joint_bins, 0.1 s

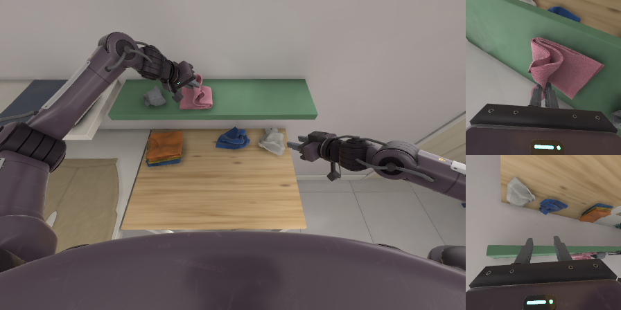R joints 48 87 -75 127 -17 -17 80, 489 -229 339, 66 38 -64, -50 87 0, 42. L joints 68 39 -57 77 -60 -16 124, 702 146 416, 56 -38 -74, -5 87 -49, 7. Torso joints 941. Base. Head 0 58. Camera 125 -1 837, 53 0 -85, 0 -100 0

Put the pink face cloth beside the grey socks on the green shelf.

128 128 128 128 128 128 128 98 128 130 126 128 131 132 128 11 128 128 128 128 128 128
